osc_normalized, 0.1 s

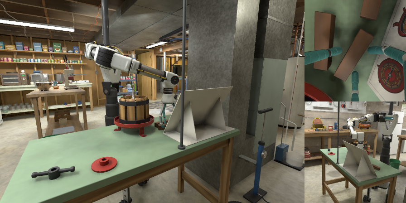R 570 -168 29, -4 4 -100, 65 -76 -6, 59, tips 0 -37 200, 31 18 200, -31 18 199. Base. Camera 865 -1029 342, -41 89 -18, 91 42 -1

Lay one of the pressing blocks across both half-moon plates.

[-0.002, 0.001, -0.008, 0.000, 0.000, 0.000, 0.32, 0.000, 0.000, 0.000, 0.000, 0.000, 0.000, 0.000, 0.000, 0.000, 0.000, 0.000, 0.000]
